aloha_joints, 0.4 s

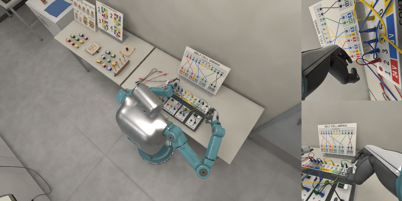R joints -30 61 52 131 98 -60 38, 376 -323 1061, 6 71 -70, 100 -9 0, 9, tips 17 30 106, 18 64 108, 7 44 75. L joints 45 6 -58 115 -27 -109 -5, 497 88 982, 42 69 -59, -86 50 -2, 11, tips 17 -27 106, 18 -62 107, 7 -43 73. Torso joints 299. Base. Camera -136 -397 2387, 23 34 -91, 62 -77 -13
[0.784, 0.097, -1.018, 2.014, -0.469, -1.902, -0.096, 0.11, 0.017, -0.027, 0.106, 0.018, -0.062, 0.107, 0.007, -0.043, 0.073, -0.531, 1.063, 0.916, 2.291, 1.714, -1.042, 0.658, 0.09, 0.017, 0.030, 0.106, 0.018, 0.064, 0.108, 0.007, 0.044, 0.075, 0.299, 0.000, 0.000, 0.000]

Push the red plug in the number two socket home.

[0.784, 0.118, -1.060, 2.002, -0.491, -1.883, -0.115, 0.08, 0.018, -0.031, 0.105, 0.018, -0.062, 0.107, 0.007, -0.043, 0.074, -0.531, 1.062, 0.916, 2.291, 1.715, -1.042, 0.658, 0.09, 0.017, 0.030, 0.106, 0.018, 0.064, 0.108, 0.007, 0.044, 0.075, 0.299, 0.000, 0.000, 0.000]
